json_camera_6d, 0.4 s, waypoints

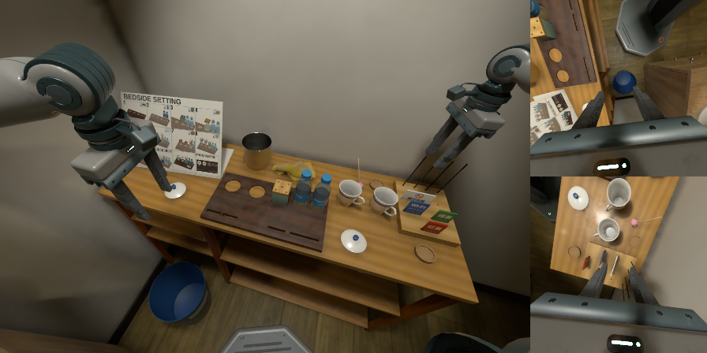R 507 -59 626, -4 67 74, 13 -73 67, 52. L -242 51 460, 0 67 74, -30 71 -64, 68. Base. Camera 653, 0 -67 -74
{"right": {"position": [0.507, -0.059, 0.626], "rotation": [-0.991, -0.123, 0.051, 0.126, -0.734, 0.667], "gripper": 0.052}, "left": {"position": [-0.242, 0.051, 0.460], "rotation": [0.955, 0.218, -0.199, -0.295, 0.708, -0.642], "gripper": 0.068}, "base": [0.000, 0.000, 0.000]}

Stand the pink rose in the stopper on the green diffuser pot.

{"right": {"position": [0.436, -0.070, 0.658], "rotation": [-0.795, -0.507, 0.334, 0.602, -0.594, 0.533], "gripper": 0.052}, "left": {"position": [-0.242, 0.051, 0.461], "rotation": [0.952, 0.230, -0.205, -0.308, 0.706, -0.638], "gripper": 0.068}, "base": [-0.001, 0.000, 0.000]}
